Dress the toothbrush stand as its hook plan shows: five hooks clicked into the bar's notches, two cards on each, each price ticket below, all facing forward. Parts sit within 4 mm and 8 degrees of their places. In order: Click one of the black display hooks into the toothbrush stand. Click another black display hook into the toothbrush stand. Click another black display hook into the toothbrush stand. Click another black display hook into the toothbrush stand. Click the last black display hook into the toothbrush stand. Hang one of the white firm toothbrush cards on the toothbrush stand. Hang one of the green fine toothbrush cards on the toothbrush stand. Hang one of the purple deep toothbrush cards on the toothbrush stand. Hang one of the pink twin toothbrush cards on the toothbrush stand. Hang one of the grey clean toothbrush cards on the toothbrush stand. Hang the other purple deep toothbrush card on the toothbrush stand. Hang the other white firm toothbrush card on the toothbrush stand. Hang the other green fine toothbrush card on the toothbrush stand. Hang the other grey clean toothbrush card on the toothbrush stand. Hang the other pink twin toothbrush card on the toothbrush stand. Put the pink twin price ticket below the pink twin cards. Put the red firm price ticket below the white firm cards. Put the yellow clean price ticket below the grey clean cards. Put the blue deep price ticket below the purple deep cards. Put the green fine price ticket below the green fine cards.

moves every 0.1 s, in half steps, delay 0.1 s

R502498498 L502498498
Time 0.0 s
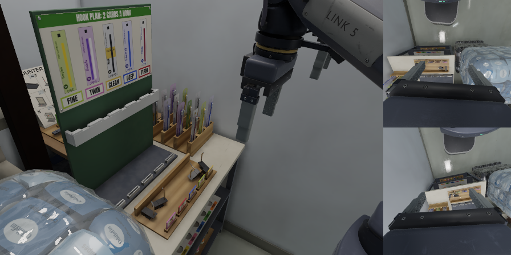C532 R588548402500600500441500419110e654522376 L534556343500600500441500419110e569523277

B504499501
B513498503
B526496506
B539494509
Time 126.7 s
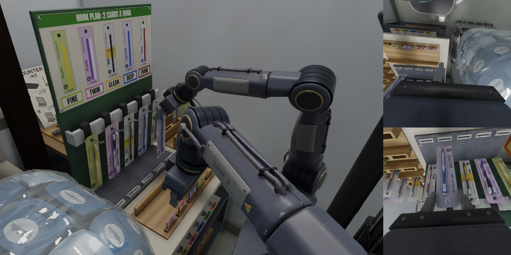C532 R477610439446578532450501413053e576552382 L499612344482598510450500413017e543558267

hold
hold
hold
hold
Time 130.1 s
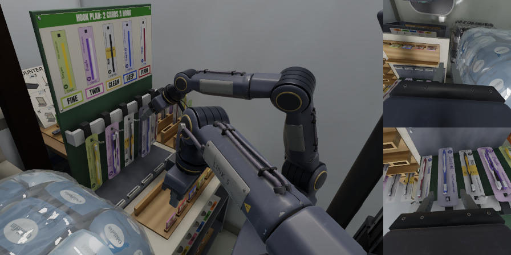C532 R469612444442574532450498414065e569554386 L499612344482598510450500413017e543558267

R554446547500500498500
R544452583
R543466599500500498500
R544482601
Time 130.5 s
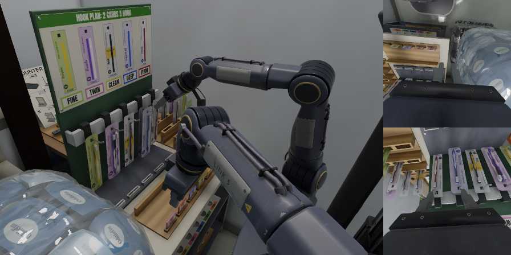C532 R480602452442575532450498414068e579550390 L499612344482598510450500413017e543558267

R544494605500500498500
R542500603e496504558
R544502605500500498500e495508556
R544504605e492510558
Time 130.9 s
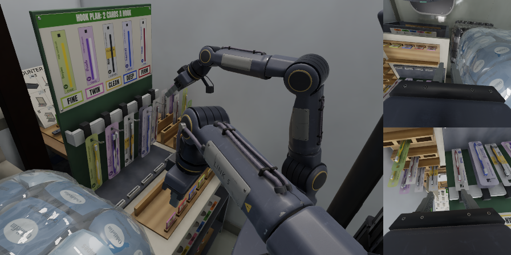C532 R488600474443576532450498414068e580550403 L499612344482598510450500413017e543558267

R544510603500500498500e492512560
R543524599e488516559
R541540594e484520559
R526554581
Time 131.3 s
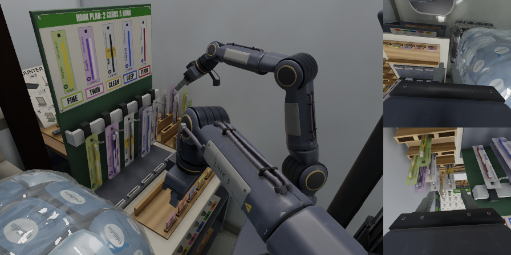C532 R497603495444576532450499413068e578552415 L499612344482598511450500414017e543558267

R505564567502500500500
R489558547
R483544526
R485524511500500500500
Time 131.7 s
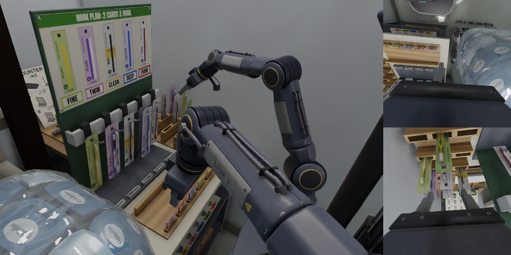C532 R498616510444577532450500413068e572558426 L499612344482598510450500413017e543558267

hold
R498500500
R502498498
hold
hold
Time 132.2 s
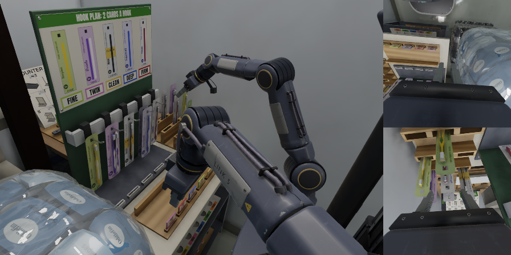C532 R496619512444577532450500413068e570560427 L499612344482598510450500414017e543558267

hold
hold
hold
R500498498
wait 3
R494512503500500500484
R485528509
R479540512
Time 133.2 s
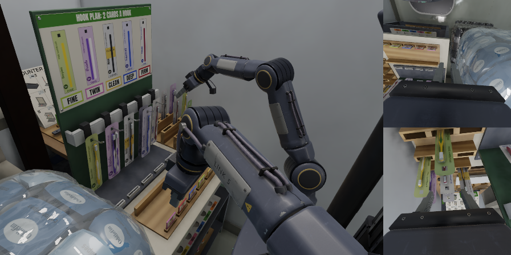C532 R495621512444577532450500413068e569560428 L499612344482598510450500413017e543558267

R477544512
R477538512502500500500
R481532510
R490518503
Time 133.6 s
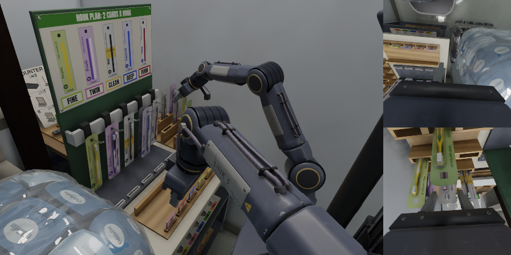C532 R490629515444577532450500413052e564565431 L499612344482598510450500413017e543558267

R500506502500500500500
R502498498
hold
hold
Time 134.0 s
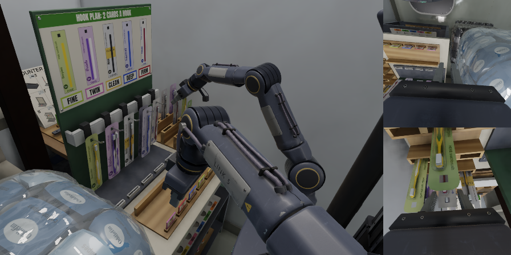C532 R489631515445577532450500413052e562566432 L499612344482598510450500414017e543558267

R502498500500500500482
hold
hold
hold
hold
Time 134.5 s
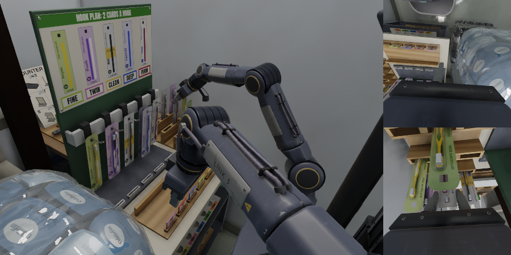C532 R489631515445577532450500413043e562566432 L499612344482598510450500413017e543558267

hold
R500494498
R500478498
R502456498
R502428500e499494488
R504408498
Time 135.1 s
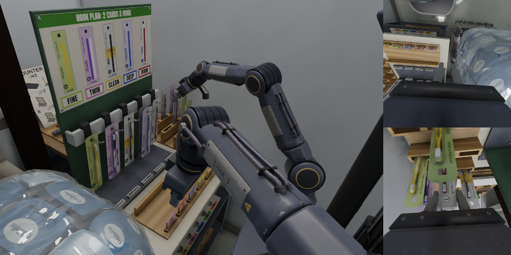C532 R489627515445577532450500413042e563565432 L499612344482598510450500413017e543558267

R511394493
R520400484
R513432451
R498470417
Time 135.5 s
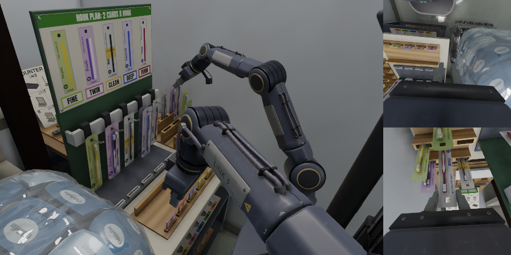C532 R491607514445577532450500413042e566562429 L499612344482598510450500413017e543558267

R476494397
R470500397e507476430
R500504401
R541506408
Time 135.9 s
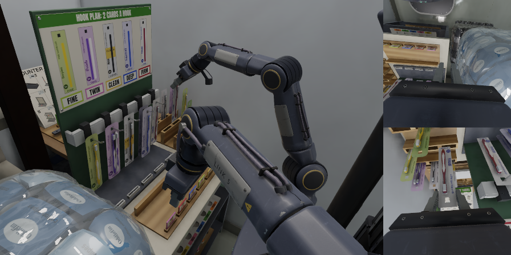C532 R488604495444577532450500413042e570555416 L499612344482598510450500413017e543558267

R567510412
R561514412
R519518405498500498500
R475516403e496498441
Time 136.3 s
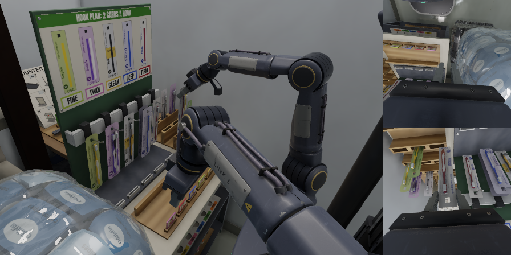C532 R498606476444576532450500413042e587548405 L499612344482598510450500414017e543558267

R447516410
R443514428500500498500
R449512463
R464506498498500500500
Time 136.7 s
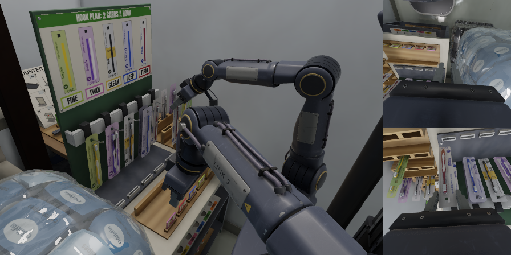C532 R489610458445577532450501413042e583549393 L499612344482598510450500413017e543558267

R481502510
R493500505
R500498500
hold
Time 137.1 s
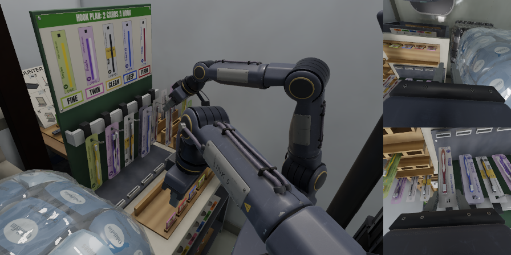C532 R484611458446578531450500413042e578550394 L499612344482598510450500413017e543558267

hold
hold
R493500505
R485502509
R481506512502500502500
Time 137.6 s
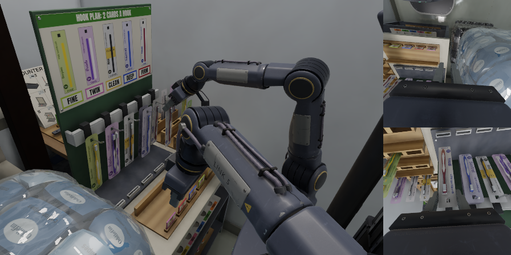C532 R483611459446578531450500413042e577550394 L499612344482598510450500413017e543558267

R479510512
R479510512
R479510514500500504500
R477508514501500508500
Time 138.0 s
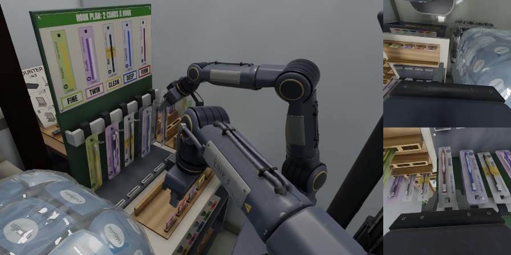C532 R479613461445577532450500413042e572552396 L499612344482598510450500413017e543558267

R479506514501500508500
R487500507
R496498502500500502500
hold
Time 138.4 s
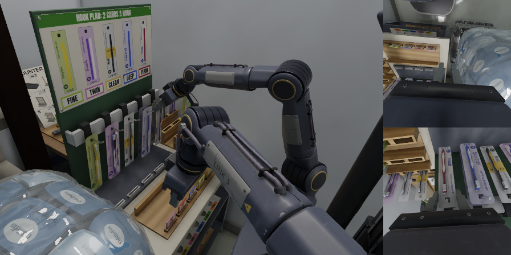C532 R474614464442575532450499413042e569554398 L499612344482598510450500413017e543558267

hold
R504498500500500500514
R504498500500500500511
hold
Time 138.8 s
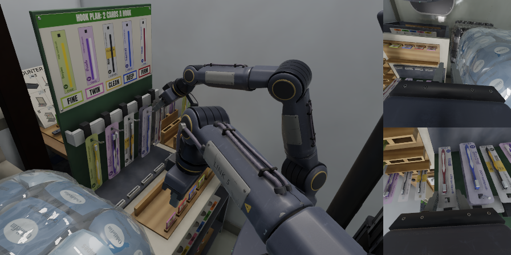C532 R474614463442575532450498413044e569554398 L499612344482598510450500413017e543558267

hold
R504498498
R515492493
R530484485500500502519
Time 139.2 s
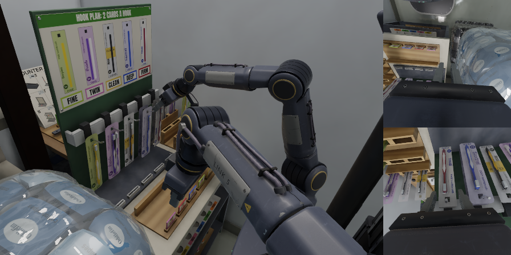C532 R474614463442575532450498413053e569553398 L499612344482598510450500413017e543558267

R550472481
R563464490500500500500
R562466528500500498500e545486508
R552470567
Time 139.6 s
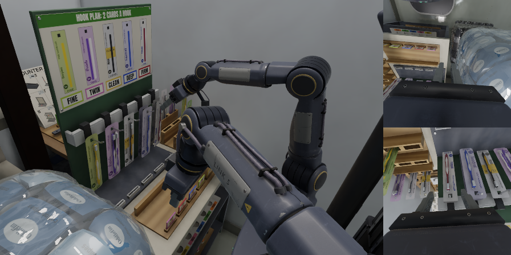C532 R485608461441574532450498413072e579550396 L499612344482598510450500414017e543558267

R545474593500500496500
R543476597
R543482599500500498500
R542488601
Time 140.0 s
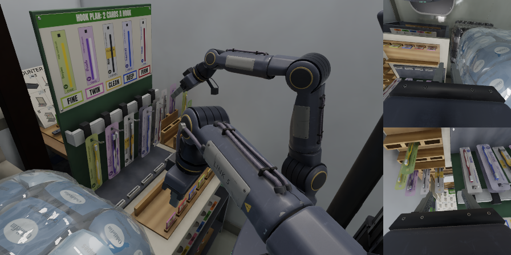C532 R493603480443575532450499413072e583549405 L499612344482598510450500413017e543558267

R541500596500500498500
R543506599e479516550
R541516596502500498500
R541524596
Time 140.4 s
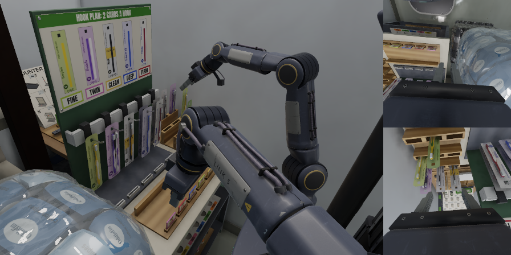C532 R502604501444576532450500413072e580552417 L499612344482598510450500414017e543558267

R541528594
R537530592500500498500
R518542580
R496550560
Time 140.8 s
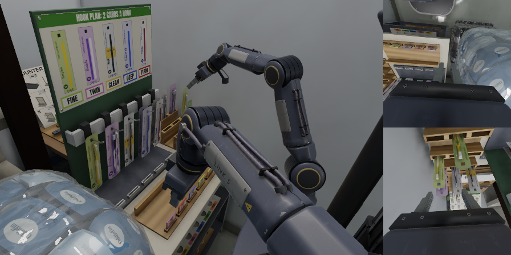C532 R509610520445577532451501413072e576558429 L499612344482598510450500413017e543558267

R484544537
R482528518
R489512505
R496504502
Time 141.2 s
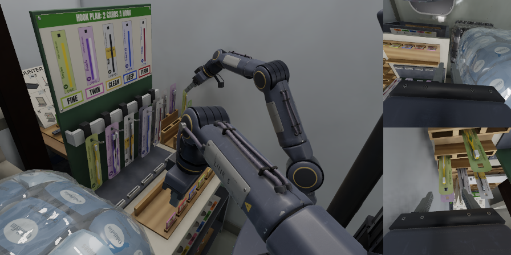C532 R506619528445577532451501413072e571564437 L499612344482598510450500413017e543558267

hold
hold
hold
R494510503500502500484
R485522509
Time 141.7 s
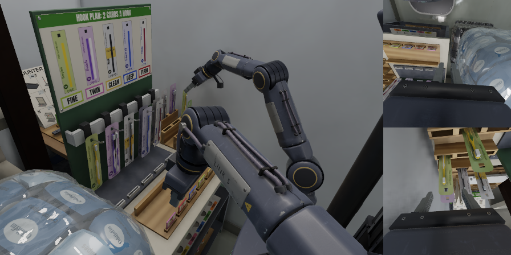C532 R505619528445577533450501413072e570565438 L499612344482598510450500414017e543558267

R479536512
R479538514
R479534514502500500500
R481526512e477524510
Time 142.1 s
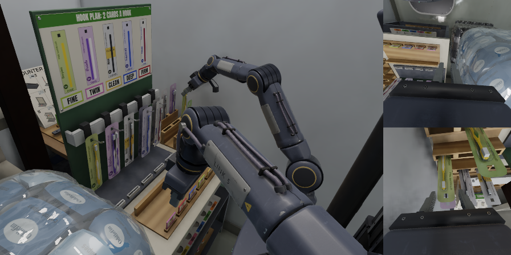C532 R501627531445577533450501414056e566569441 L499612344482598510450500413017e543558267

R491514505
hold
hold
hold
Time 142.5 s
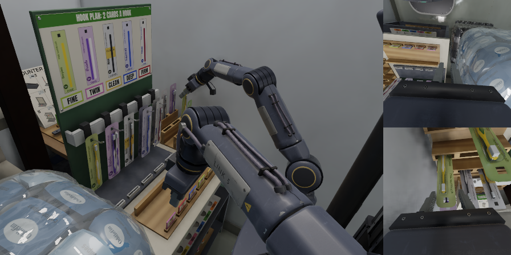C532 R499630532445577533450502414056e563572442 L499612344482598510450500414017e543558267

R500498500500500500482
hold
hold
hold
hold
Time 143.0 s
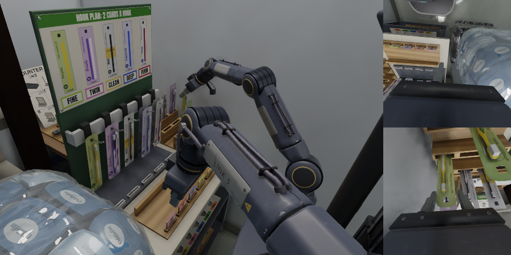C532 R499630532445577533450502414046e563572442 L499612344482598510450500413017e543558267

hold
R502496498 L500496498
R502480498 L497484494502500502500
R502458498 L491468489503500506500
R502428498 L486448481505500509500
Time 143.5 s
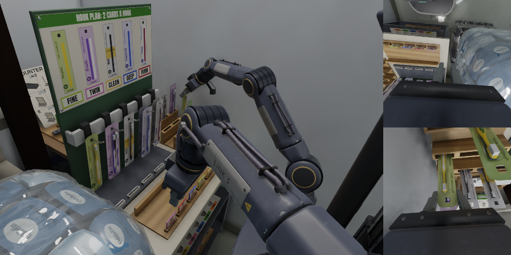C532 R499629532445577533450502414045e563572442 L498611344482598511450500413017e543558266

R504408496 L478430476507500511500
R515396491 L473414471509500513500
R528406481 L473410469507500515500
R558434465 L473412471507500515500e497508490
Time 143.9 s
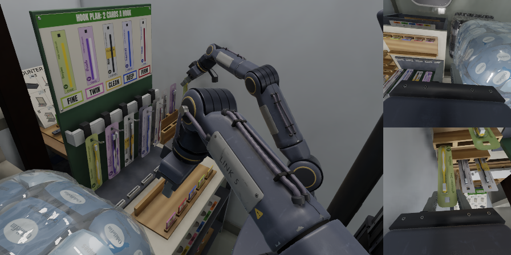C532 R500611531446577533450502414045e566570441 L494597339475595515450501414017e544560263

R583468450e562434442 L474422473507500513500
R596488439e579430431 L480440478505500511500
R587496432e585442436 L489460485503500506500
R548502418 L495480493
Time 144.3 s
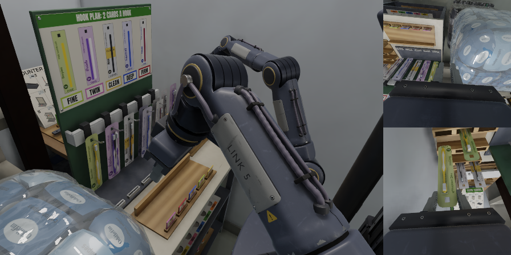C532 R514602523445576534450502414045e578558431 L489581334466592520450500414017e544561261

R501504406
R466504398 L500500500
R450502397
R443502402e507488454
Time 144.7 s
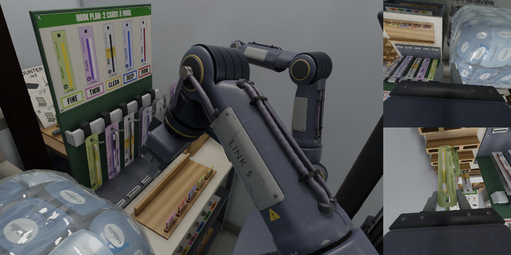C532 R518603504445577534450502414045e592550419 L488579333465592520450500414017e544561261

R441504402
R441504402
R443504402498500500500
R443504402
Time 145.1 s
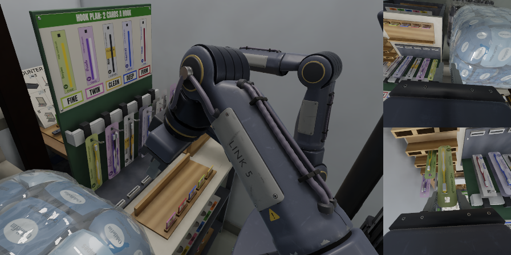C532 R506604484445577534450502414045e593548410 L488579333465592520450500414017e544561261

R444504400e473498443
R445504402e470502441
R443504402e470504441
R443504402e468508441
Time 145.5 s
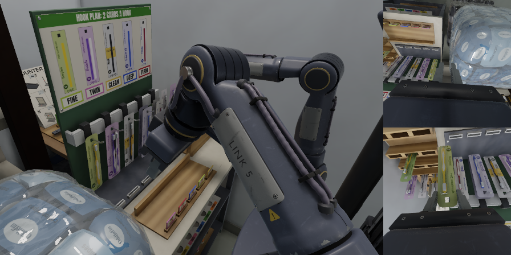C532 R494605463446577533449501414045e588547398 L488579333465592520450500414017e544561261

R443504402e466510440
R443504402e466516440
R442504400e464518440
R443504402e464522442
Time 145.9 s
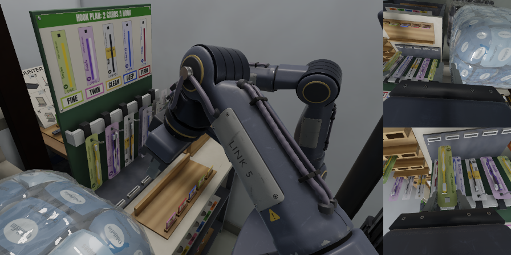C532 R482606443446577533449501414045e581550386 L488579333465592520450500414017e544561261

R443504402e464524442
R445504402e463528444
R445504404498500500500e463530450
R445504404e463534452
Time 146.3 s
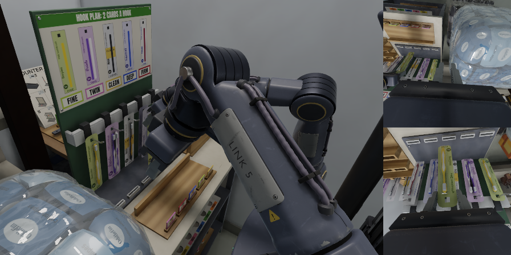C532 R470608422446577533449501414045e574555373 L488579333465592520450500414017e544561261

R443504402e460538454
R445504404e460540458
R445504408e457542464
R444504418498498502500e452544473
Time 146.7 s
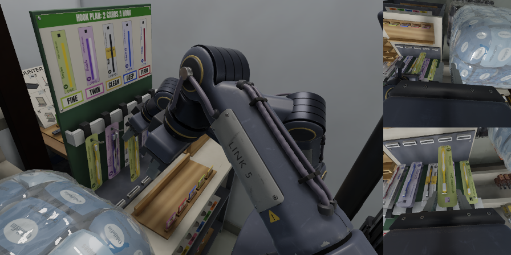C532 R458609401446578533449501414045e565563363 L488579333465592520450500414017e544561261

R442504432e449544485
R451506465e454536499
R464506498e463522512
R483502512
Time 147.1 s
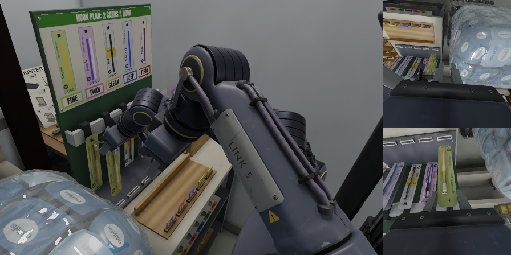C532 R446610387446578532450500414045e555571360 L488579333465592520450500414017e544561261

hold
R502496502
hold
hold
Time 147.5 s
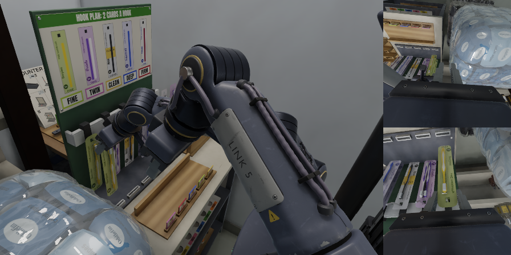C532 R443611389445578531450500413045e553573361 L488579333465592520450500414017e544561261

hold
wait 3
R504498502 L504498500
hold
R504498500
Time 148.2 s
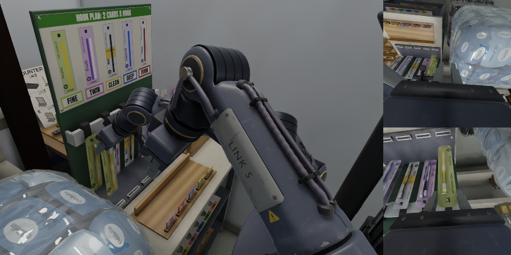C532 R443611389445578532450500413045e553572361 L488579333465592520450500414017e544561261

L504498502
R502498502
R495502508
R489506511
R483508512
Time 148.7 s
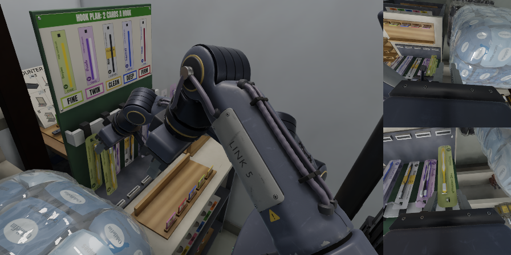C532 R442611390445578532450500413045e552573362 L488579333465592520450500414017e544561261

R481510514502502502500
R481510514502500504500
R481510514
R481506512499500506500
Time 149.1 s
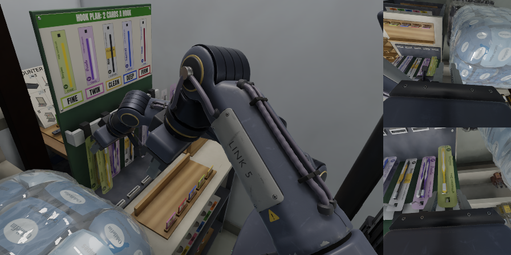C532 R438613393444577532450500414045e548575364 L488579333465592520450500414017e544561261

R481504512499500508500
R487500507
hold
hold
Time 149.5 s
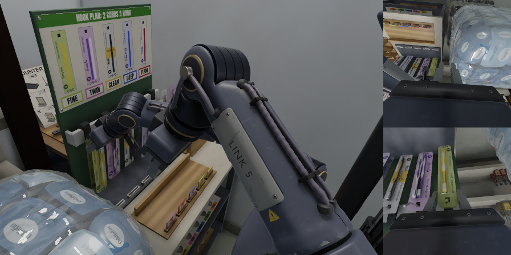C532 R434615394442575532450498413045e546577365 L488579333465592520450500414017e544561261

hold
R504498502500500500515
R504498502500500500512
hold
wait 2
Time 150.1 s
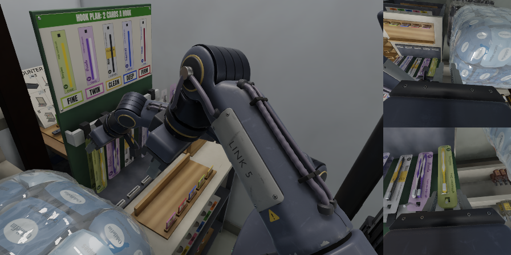C532 R434615394442575532450498413055e546577365 L488579333465592520450500414017e544561261

hold
R511494495
R525486486
R544472478500500500511
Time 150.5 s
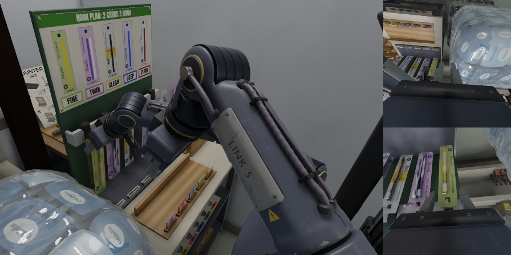C532 R435614394442575532450498414057e546577365 L488579333465592520450500414017e544561261

R565460472
R580442480
R583428496
R583418510
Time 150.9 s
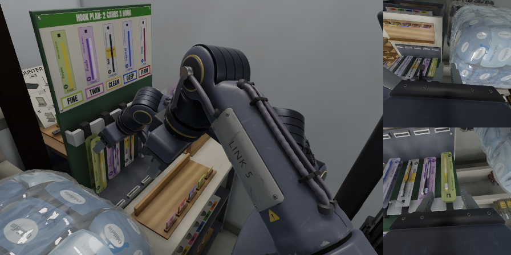C532 R446607389442575532450498413068e558569360 L488579333465592520450500414017e544561261

R581418516e568460503
R580418522
R582416526
R578424542
